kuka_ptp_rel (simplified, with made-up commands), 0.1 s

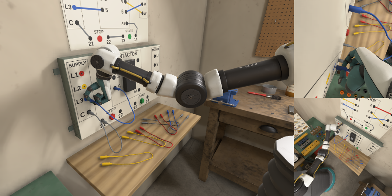R joints 60 24 51 10 -93 143, 650 -502 267, 80 10 -60, -53 -37 -77, 0, tips 16 35 105, 19 56 108, 7 45 63, -10 43 56, -22 41 51. Torso joints 448. Base. Camera 504 130 549, -15 -90 -41, -99 17 -2

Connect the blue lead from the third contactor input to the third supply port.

PTP_REL {A1 -0.39, A2 0.02, A3 0.82, A4 0.11, A5 -0.42, A6 0.19}
GRIP(0.1)
SET_thumb({thumb_x -0.9, thumb_y -8.0, thumb_z 3.0})
SET_index({index_x -1.9, index_y 9.1, index_z 3.0})
SET_middle({middle_x 0.0, middle_y -1.0, middle_z 3.2})
SET_ring({ring_x -0.2, ring_y 0.0, ring_z 3.2})
SET_little({little_x 1.0, little_y -1.0, little_z 4.0})
